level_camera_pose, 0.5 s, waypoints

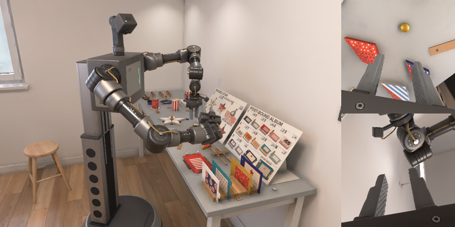R 207 443 1309, -2 -35 94, -96 -24 -11, 32. L 157 576 1529, 0 100 0, -69 0 -73, 40. Base. Camera 731, 0 34 94, 100 -1 0
R552611577498465594404476489032 L539644632500600500431500427040 B500500500

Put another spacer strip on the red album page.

B500500616
